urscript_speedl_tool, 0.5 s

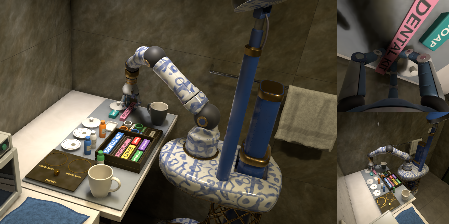R -106 943 1714, 0 100 0, -96 0 27, 30, tips 0 -26 147, 17 13 144, -16 13 144. Base. Camera 1798, 6 48 87, 99 -11 0

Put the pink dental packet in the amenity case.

speedl(in_tool([0.100, -0.031, -0.129, -0.03, -0.01, 0.00]), a=5)
rq_move(229)
set_thumb([0.000, 0.000, 0.000])
set_index([0.000, 0.000, 0.000])
set_middle([-0.003, 0.000, 0.002])
set_base([0.000, 0.000, 0.000])
